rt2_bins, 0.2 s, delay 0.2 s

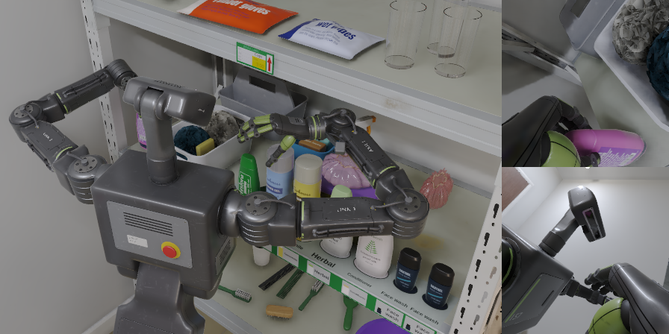R 230 -144 308, -37 67 -64, -32 55 77, 93, tips 15 -7 125, 21 101 126, 4 101 126, -12 100 122, -27 101 104. L 538 359 154, 8 25 -96, -95 31 0, 24, tips 16 -29 124, 21 -68 126, 4 -67 125, -12 -62 121, -28 -63 109. Base. Camera -838 -528 1065, 76 29 -58, 35 -94 -1

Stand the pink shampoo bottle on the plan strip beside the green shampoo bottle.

0 128 128 128 128 128 128 9 128 128 128 128 128 128 128 128 128 128 128 128 128 128 128 128 128 131 128 128 128 232 128 127 128 128 128 128 128 128 128 128 128 128 128 128 128 128 128 128
